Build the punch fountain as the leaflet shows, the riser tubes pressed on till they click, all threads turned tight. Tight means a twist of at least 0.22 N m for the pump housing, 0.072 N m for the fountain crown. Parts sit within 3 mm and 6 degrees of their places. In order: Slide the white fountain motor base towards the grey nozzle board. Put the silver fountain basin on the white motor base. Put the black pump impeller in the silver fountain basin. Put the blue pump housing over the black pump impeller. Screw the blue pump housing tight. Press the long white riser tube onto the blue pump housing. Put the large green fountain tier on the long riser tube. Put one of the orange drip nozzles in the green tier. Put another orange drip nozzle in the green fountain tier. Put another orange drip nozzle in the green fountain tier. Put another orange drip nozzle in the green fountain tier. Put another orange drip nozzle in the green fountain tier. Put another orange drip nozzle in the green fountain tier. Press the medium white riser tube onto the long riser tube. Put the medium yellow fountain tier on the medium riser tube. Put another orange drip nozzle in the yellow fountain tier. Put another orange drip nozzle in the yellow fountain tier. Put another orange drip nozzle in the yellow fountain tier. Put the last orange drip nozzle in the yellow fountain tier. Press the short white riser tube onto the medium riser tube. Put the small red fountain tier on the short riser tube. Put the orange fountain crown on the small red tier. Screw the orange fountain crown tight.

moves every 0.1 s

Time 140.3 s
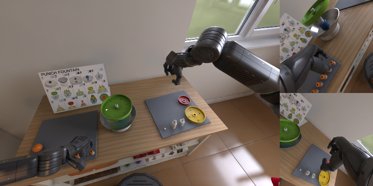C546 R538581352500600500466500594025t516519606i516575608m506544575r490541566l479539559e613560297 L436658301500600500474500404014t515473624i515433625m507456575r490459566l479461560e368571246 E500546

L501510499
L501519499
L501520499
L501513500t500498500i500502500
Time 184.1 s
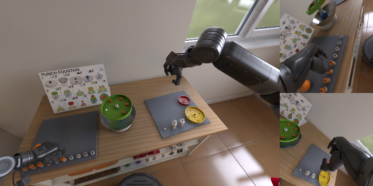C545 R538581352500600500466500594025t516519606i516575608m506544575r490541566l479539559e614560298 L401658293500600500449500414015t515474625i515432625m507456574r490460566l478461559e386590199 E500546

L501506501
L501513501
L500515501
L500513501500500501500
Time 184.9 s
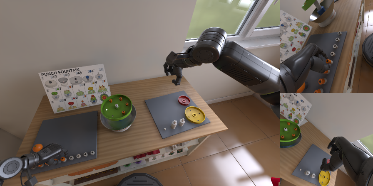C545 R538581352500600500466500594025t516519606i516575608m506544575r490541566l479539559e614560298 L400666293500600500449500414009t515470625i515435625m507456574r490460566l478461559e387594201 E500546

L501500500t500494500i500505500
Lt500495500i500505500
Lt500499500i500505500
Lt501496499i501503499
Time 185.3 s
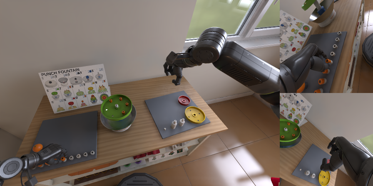C545 R538581352500600500466500594025t516519606i516575608m506544575r490541566l479539559e614560298 L401666293500600500449500414006t514468625i515439626m507456574r490460566l478461559e387594201 E500546

L501498501t501491497i501506498m500500498r500500498l501499499
L501489501t501488496i501507497m500500497r500500497l501499497
L504479503500501500500t501490497m500500497
L515472511500506500500t501490497i501509497m500500497r500500497l501500497
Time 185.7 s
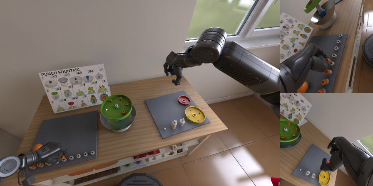C545 R538581352500600500466500594025t516519606i516575608m506544575r490541566l479539559e614560298 L402661294500600500448500414004t515466624i515438625m507456571r490460563l479460557e386592200 E500546

L526470519500511500500m500500497r500500497
L535469526500514500500m500500497l500500498
L539470529499515500500m500500497r500500497l500500498
L540471529499516499500
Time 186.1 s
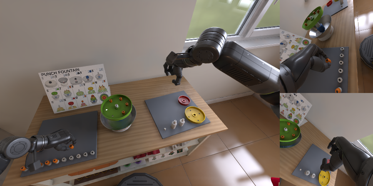C545 R538581352500600500466500594025t516519606i516575608m506544575r490541566l479539559e614560297 L416649305499600500432499427004t515466624i515438625m507456568r490460560l479460554e379590213 E500546

L539471529500516499500m500500497r500499497l500499498
L539471528501516499500
L538471528500515500500m500500497r500499498l500499498e502514550
L539471528500515500500e512525552
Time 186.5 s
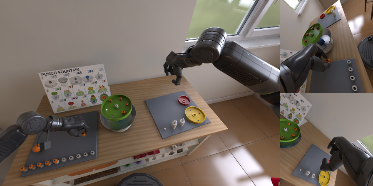C546 R538581352500600500466500594025t516519606i516575608m506544575r490541566l479539559e614560297 L432637316499600499417499444004t515466624i515438625m507456564r490459557l478459552e375590234 E500546

L541471529500516499500e518526555
L540470529500516499500m500499499r500499499l500499499e522520558
L540470529500516499500e526516559
L541473529501516499500
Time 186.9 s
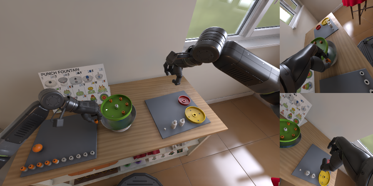C546 R538581352500600500466500594025t516519606i516575608m506544575r490541566l479539559e613560297 L449625328500600499406499465004t515466624i515438625m507455563r490458556l478458551e384599258 E500546

L541478529501516499500t501491498r499498499
L538492527501515500500
L535506524500514500500
L523514515500509500500
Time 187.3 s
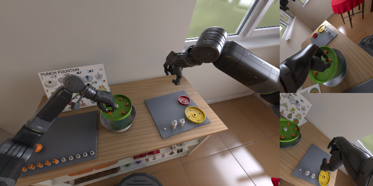C546 R538581352500600500466500594025t516519606i516575608m506544575r490541566l479539559e613560297 L464624339500600499401499486004t515466625i515438625m507455563r490457556l478458551e398602278 E500546

L510514507501504499500
L502509501501501499500
L500505499
hold
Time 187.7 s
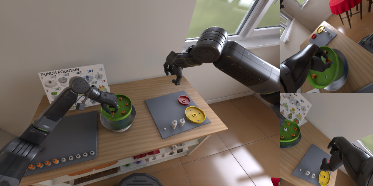C546 R538581352500600500466500594025t516519606i516575608m506544575r490541566l479539559e613560297 L465628340500600500401500488004t515466625i515438625m507455563r489457556l478458551e401603280 E500546

hold
hold
hold
hold
L499498497
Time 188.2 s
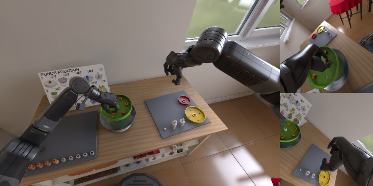C546 R538581352499600500466500594025t516519606i516575608m506544575r490541566l479539559e613560297 L465628340500600500401500488004t515466625i515438625m507455563r489457556l478458551e401603280 E500546

hold
L499499498
hold
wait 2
L499500498
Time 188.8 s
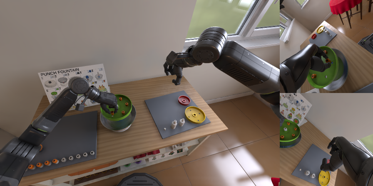C546 R538581352499600500466500594025t516519606i516575608m506544575r490541566l479539559e613560297 L465628340500600500401500488004t515466625i515438625m507455563r489457556l478458551e400603279 E500546

L498501498
L498501497
L498502497
L499503498
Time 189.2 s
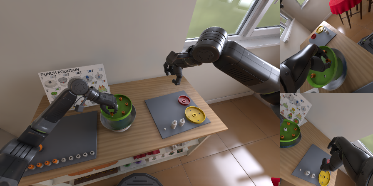C546 R538581352499600500466500594025t516519606i516575608m506544575r490541566l479539559e613560297 L464629339500600500401500488004t515466625i515438625m507455563r489457556l478458551e400604278 E500546

L499504499
L500504499
L500504499
L500505499
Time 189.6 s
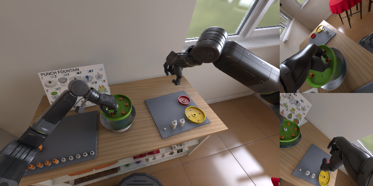C546 R538581352499600500466500594025t516519606i516575608m506544575r490541566l479539559e613560297 L464631339500600500401500488004t515466625i515438625m507455563r489457556l478458551e399604278 E500546

L500505499
hold
hold
hold
Lt500495499i501505499
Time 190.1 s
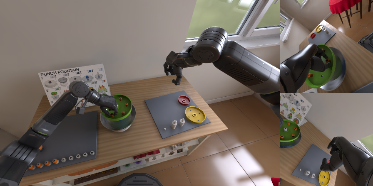C546 R538581352499600500466500594025t516519606i516575608m506544575r490541566l479539559e613560297 L464632339500600500401500488004t515466625i515438625m507455563r489457556l478458551e400605277 E500546

Lt500499500i500501500
Lt500501500i500499500
Lt500501500i500499500
Lt500502500i500498500
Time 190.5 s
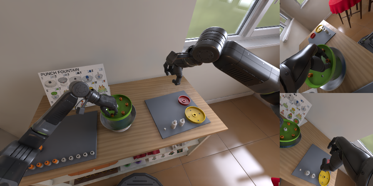C546 R538581352499600500466500594025t516519606i516575608m506544575r490541566l479539559e613560297 L464632339500600500401500488007t515468625i515437626m507455563r489457556l478458551e400605277 E500546

Lt500503500i500497500
hold
Lt501503500i500499500m500500503r500501502l500501501
Li500501500m499500506r500502506l501502505
